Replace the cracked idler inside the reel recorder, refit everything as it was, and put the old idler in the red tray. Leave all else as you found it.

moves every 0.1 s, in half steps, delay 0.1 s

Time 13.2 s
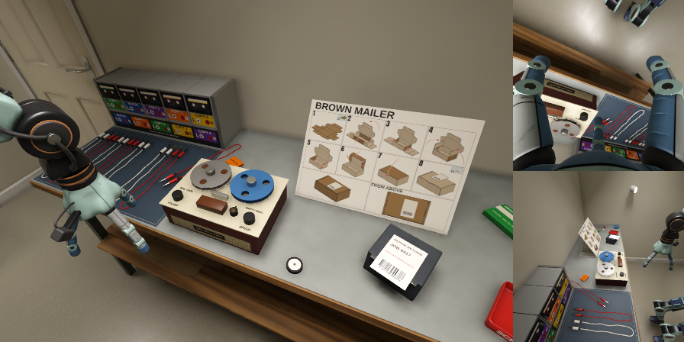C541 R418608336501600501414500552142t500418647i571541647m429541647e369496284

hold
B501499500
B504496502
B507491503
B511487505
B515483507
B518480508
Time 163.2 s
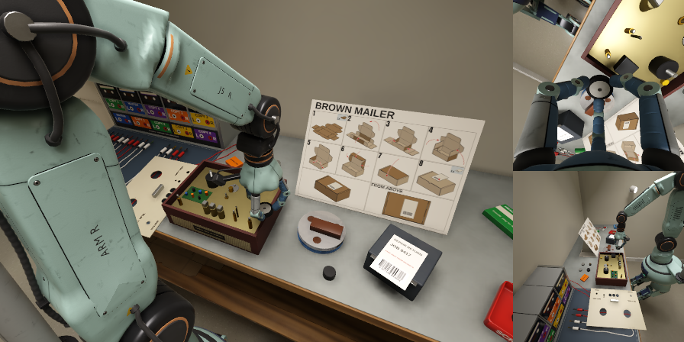C541 R490620362501600499535500594035t500476646i523513646m477513646e454508302

R413500600501510502500
R412512598501510502500
R419524588501508502500
R438538567501506502500
R463550543502504503500
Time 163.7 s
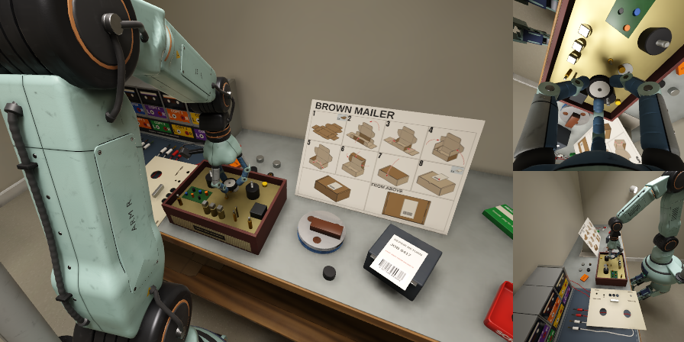C541 R469624385501600499542500591035t500476646i523513646m477513646e457511316

R482548519
R494538505501500502500
R497522500
hold
hold
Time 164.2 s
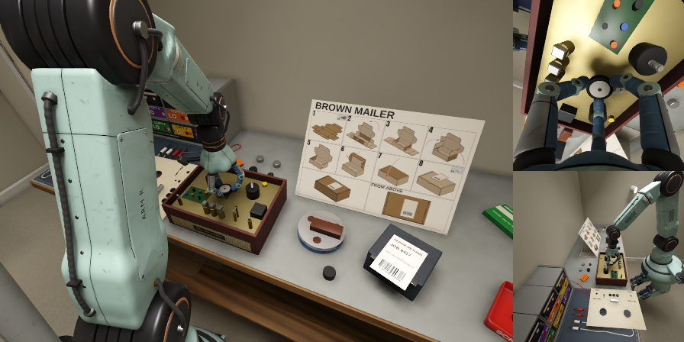C541 R466632388500600500543500590035t500476646i523513646m477513646e457514323

hold
R502502499
R502506499
R500512500
R500514500
R500510500
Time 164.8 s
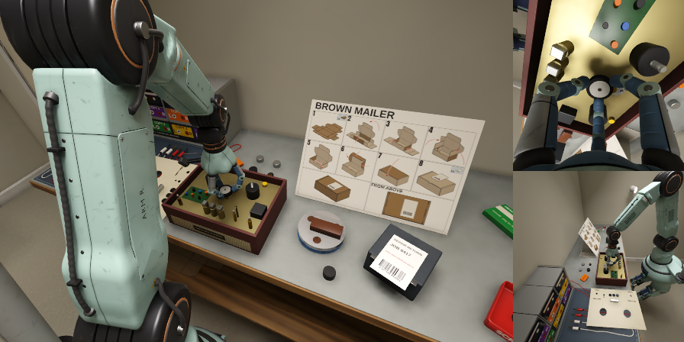C541 R466634388500600500543500590035t500476646i523513646m477513646e458514324

R500506500
hold
hold
hold
R499500498
R498502497
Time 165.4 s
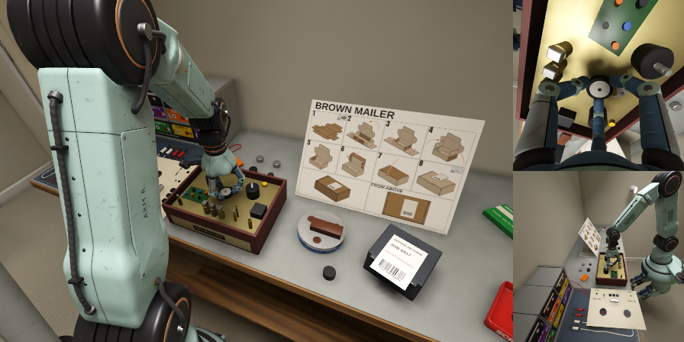C541 R466635388500600500543500590035t500476646i523513646m477513646e458514324

R499506498
R500508500
R502506499
hold
hold
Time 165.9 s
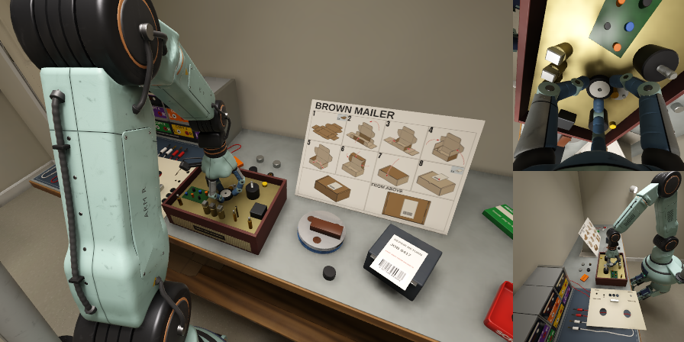C541 R466636387500600500543500590035t500477646i523513646m477513646e458515325

R500504500
R500508500
R500508500
R500508500
hold
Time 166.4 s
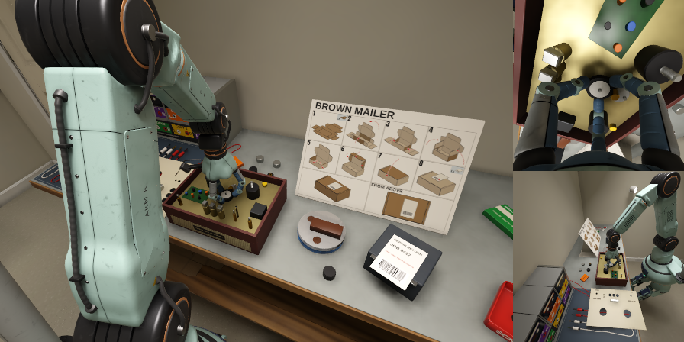C541 R466638387500600500543500590035t500477646i523513646m477513646e458515326

hold
R500478500
R500454500
R501442502
R508444504
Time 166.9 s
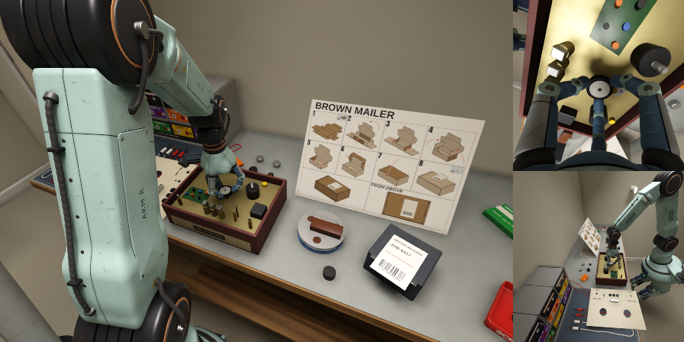C541 R466630387500600500543500590035t500476646i523513646m477513646e457513321

R536454512500498500500
R563468521
R588482530500496500500
R599494534500494500500
R592504532
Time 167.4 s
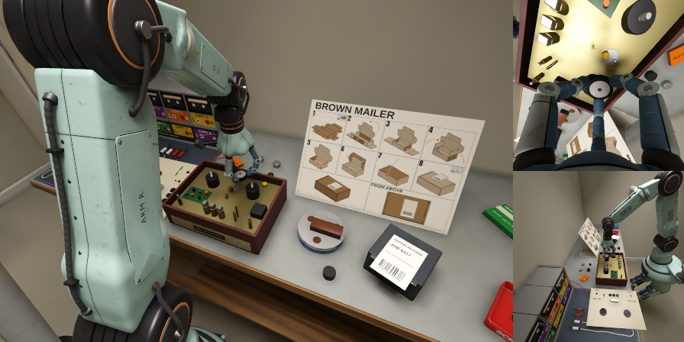C541 R484622394499600500540500592035t500476646i523513646m477513646e461515324

R574510525499496498500
R547516517
R522520508
R507514502502500499500
R503508500
